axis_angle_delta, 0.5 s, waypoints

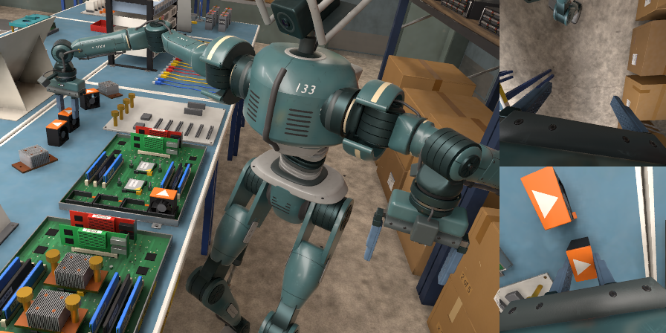R 198 -738 49, 1 -1 -100, 40 -92 1, 38. L 351 408 219, 0 0 -100, -26 97 0, 110. Base. Camera 962 453 679, -74 -45 -50, -57 81 12

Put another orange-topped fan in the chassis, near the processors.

right position: 0.0 0.0 2.6; gripper: 0.0
left position: 0.0 0.0 0.0
base: 0.0 0.0 0.0
